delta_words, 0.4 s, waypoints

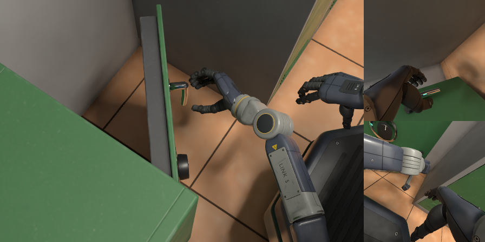R 325 889 371, 0 100 0, -83 0 56, 96, tips 15 -12 123, 21 106 124, 4 106 125, -13 107 122, -28 104 102. L 43 969 446, -83 55 7, -8 0 -100, 46, tips 15 -16 124, 21 -77 125, 4 -77 126, -12 -78 122, -27 -80 109. Camera 1187, 0 93 36, 100 0 0

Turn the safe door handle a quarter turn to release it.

R down 1 L left 5 down 6 tipaway 0 close 9t500495500i500504500m500506499r500505500l500505500
